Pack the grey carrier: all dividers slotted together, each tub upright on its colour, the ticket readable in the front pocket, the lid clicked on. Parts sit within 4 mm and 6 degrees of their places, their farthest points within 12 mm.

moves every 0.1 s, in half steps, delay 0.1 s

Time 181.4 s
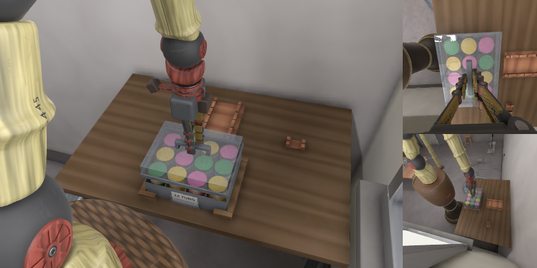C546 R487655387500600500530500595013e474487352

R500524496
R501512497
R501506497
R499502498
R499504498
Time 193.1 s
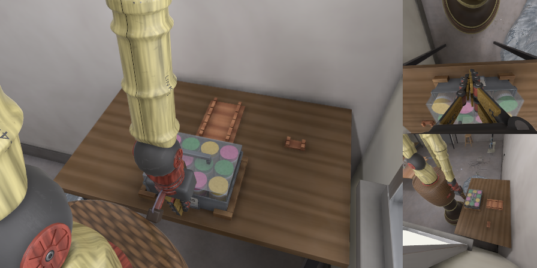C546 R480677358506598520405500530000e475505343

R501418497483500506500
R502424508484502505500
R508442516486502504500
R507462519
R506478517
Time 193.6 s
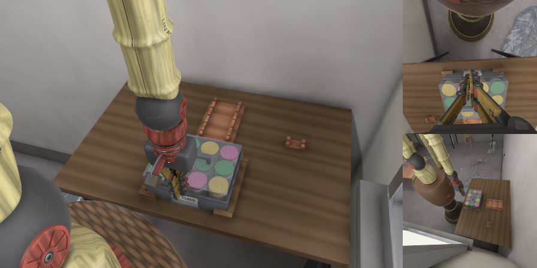C546 R480660360503600508405500531000e472488338

R507484515498500501500
R506484513498500501500
R506484513
R507484515499500503500
R507486515
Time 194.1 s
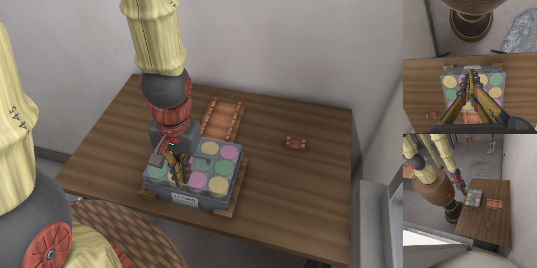C546 R482655365502600505405501531000e474483344

R508486516498500501500
R507484515
R508476525498500501540
R514458550497500502540
R521448565495500503540
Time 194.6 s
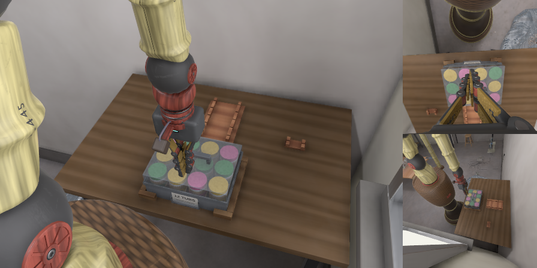C546 R484652370501600503405500531000e474481344

R519456554497500502540
R513474532497500502540
R505486511498500501540
R500494500500500500540
R500498496502500499536
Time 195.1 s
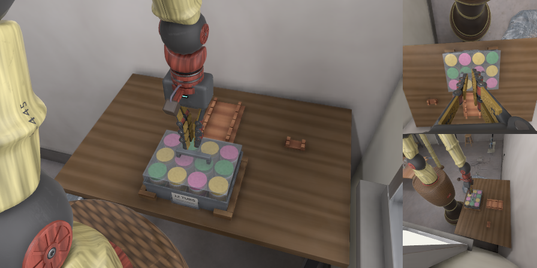C546 R487643382499600500405499531014e473478342

hold
hold
hold
hold
hold
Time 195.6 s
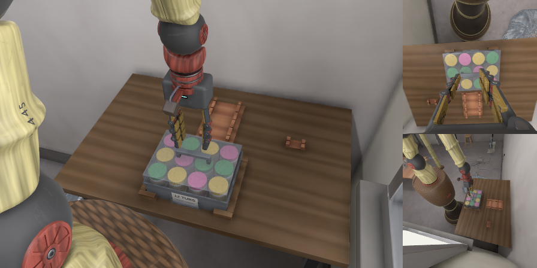C546 R487643382500600500405500531050e473478342

hold
hold
hold
hold
hold
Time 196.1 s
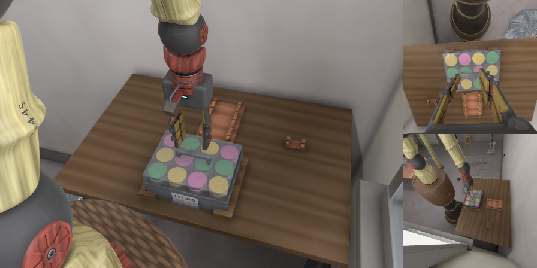C546 R487643382500600500405500531050e473478342

hold
hold
hold
hold
hold
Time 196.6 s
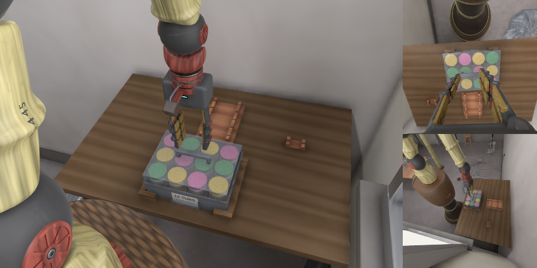C546 R487643382500600500405500531050e473478342

done
